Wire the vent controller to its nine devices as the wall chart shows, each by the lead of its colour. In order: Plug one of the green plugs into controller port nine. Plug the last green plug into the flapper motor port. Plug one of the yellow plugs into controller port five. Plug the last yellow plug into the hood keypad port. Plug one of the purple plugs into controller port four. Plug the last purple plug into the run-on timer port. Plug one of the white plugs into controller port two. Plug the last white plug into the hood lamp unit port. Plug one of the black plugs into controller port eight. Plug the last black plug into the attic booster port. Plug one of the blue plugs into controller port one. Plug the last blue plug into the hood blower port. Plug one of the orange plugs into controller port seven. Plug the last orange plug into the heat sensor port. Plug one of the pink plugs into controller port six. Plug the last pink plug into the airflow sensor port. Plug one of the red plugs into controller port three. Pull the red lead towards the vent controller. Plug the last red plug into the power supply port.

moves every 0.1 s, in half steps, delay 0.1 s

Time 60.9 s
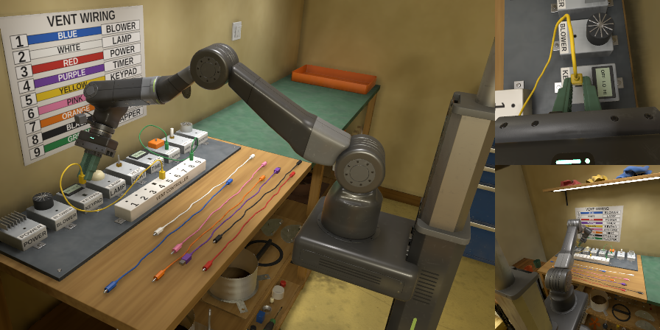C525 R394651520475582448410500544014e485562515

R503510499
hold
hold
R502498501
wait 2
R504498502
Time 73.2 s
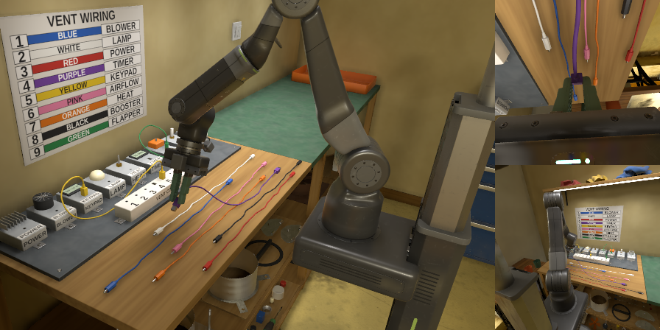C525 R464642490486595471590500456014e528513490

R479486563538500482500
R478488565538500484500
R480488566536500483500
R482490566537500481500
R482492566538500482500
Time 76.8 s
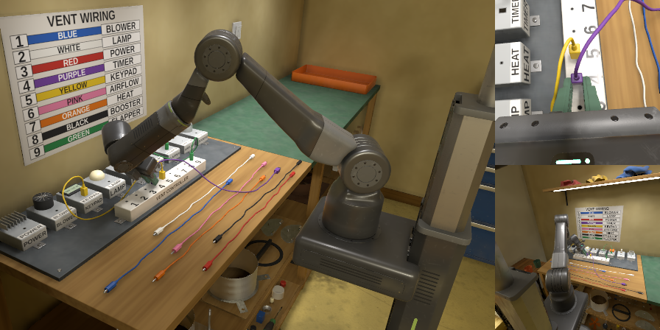C525 R439659539526581552590500456014e489549492

R502506501
R504500502
R502498501
R502496501
hold
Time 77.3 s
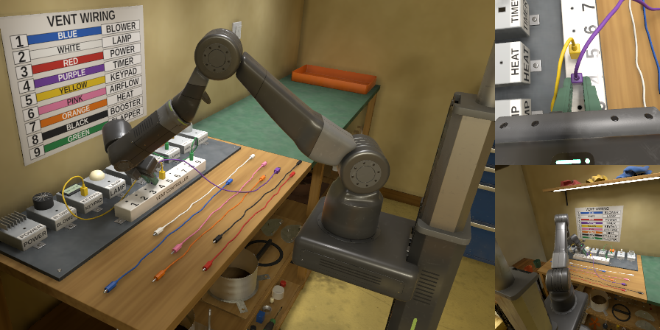C525 R439658539526582551590500456014e489548492

hold
R502498501
R502500501500498500510
R502500501500498500508
hold
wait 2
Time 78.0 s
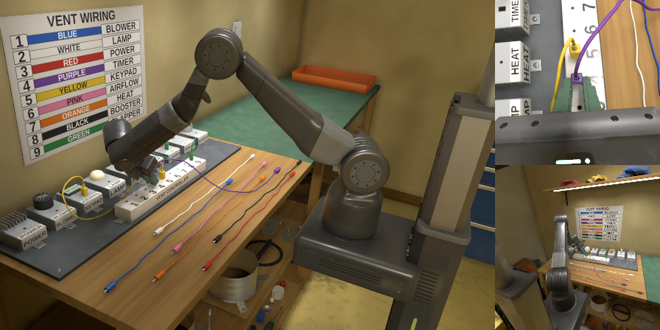C525 R439659539525582551590499456022e490548492

hold
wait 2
R499488493
R496474485
R490454472
R484436462
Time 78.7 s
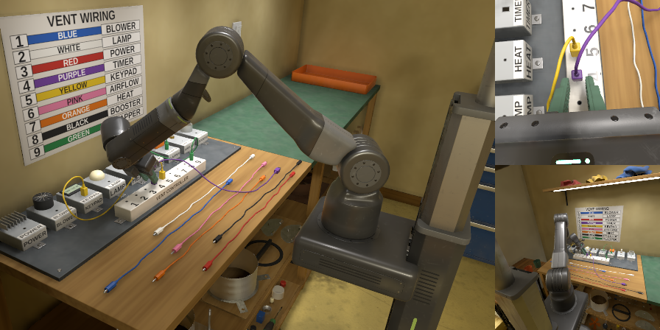C525 R438654536525582551590500456022e491546490

R482422457499498497500
R487416459496494494500
R498418471494486489500
R510422482493480482500
R523440497490478478500
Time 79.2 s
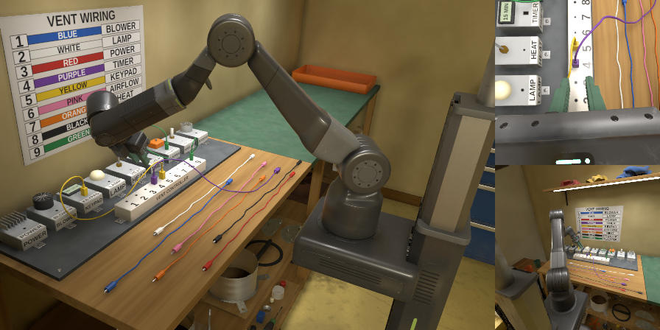C525 R436631527528582550594488467022e497537485

R534458508489476475500
R545476522489474475500
R553490530489472475500
R555496533487472475500
R555498533488472473500
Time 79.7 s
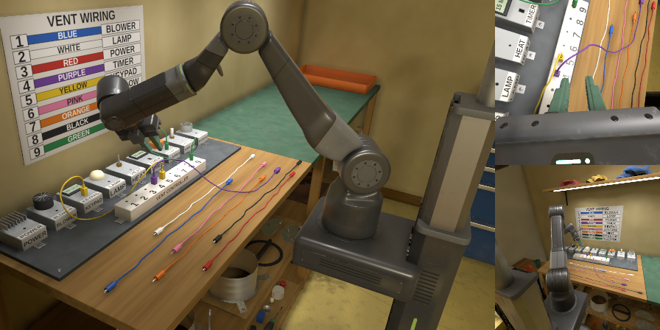C525 R447627532533581549594467491022e504531489

R556498536490472474500
R556500536489472475500
R555502533487472475500
R555504533487472475500
R554506532489472475500
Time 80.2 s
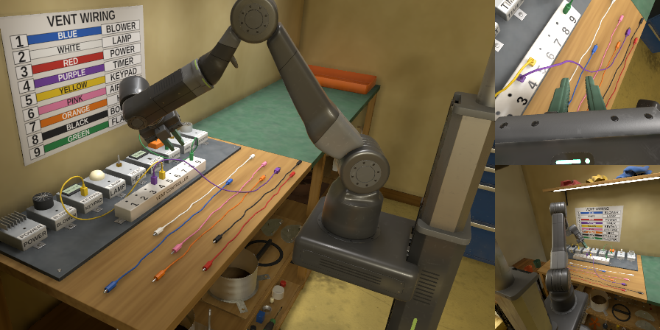C525 R461628541539578549582446520022e509526493

R555508535490472474500
R555510535490472474500
R554512532489472475500
R554512532487472475500
R554512532487472475500
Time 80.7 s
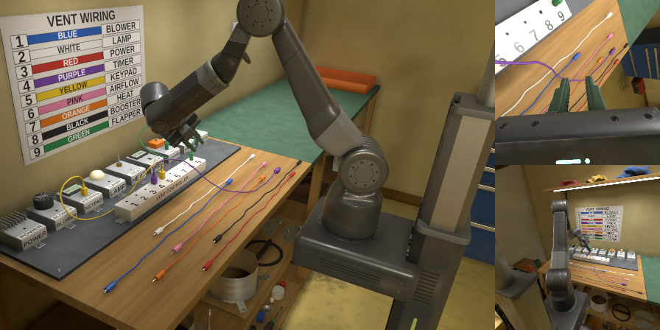C525 R475631550543574552559433545022e512524497

R553514534489472475500
R553514534490472474500
R554512532490472474500
R554512532489472475500
R554512532489472475500
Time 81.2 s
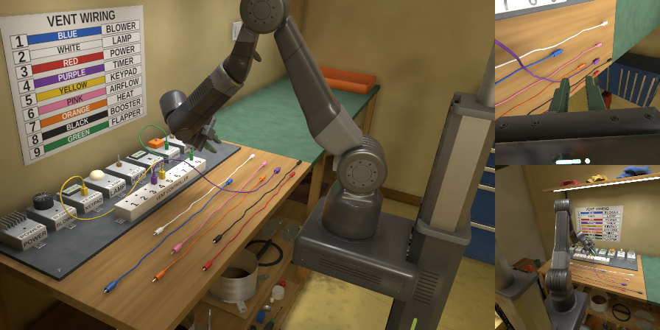C525 R489634559546569556528429565022e514523502

R553514534487472475500
R551514533487472475500
R551512533489472475500
R552512531489472475500
R554514532489472475500
